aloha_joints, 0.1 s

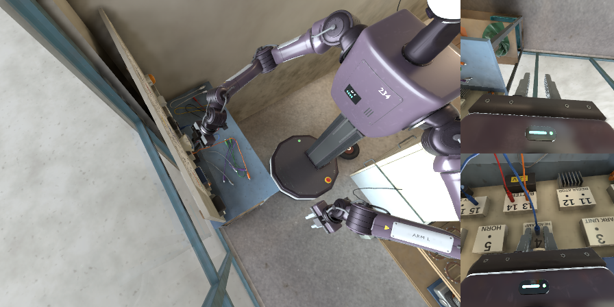R joints 36 35 -29 82 -46 -50 74, 682 -255 215, 63 0 -77, 0 100 -1, 24. L joints 57 73 -80 123 -63 -32 131, 406 270 165, 30 0 -96, 0 100 0, 30. Torso joints 859. Base. Camera 677 137 1125, -12 -29 -95, -87 50 -4
[0.998, 1.271, -1.401, 2.153, -1.095, -0.556, 2.292, 0.27, 0.625, 0.604, -0.507, 1.430, -0.806, -0.875, 1.291, 0.22, 0.859, 0.000, 0.000, 0.000]

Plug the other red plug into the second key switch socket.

[0.998, 1.272, -1.400, 2.156, -1.095, -0.556, 2.293, 0.27, 0.616, 0.625, -0.499, 1.475, -0.846, -0.884, 1.338, 0.22, 0.858, 0.000, 0.000, 0.000]
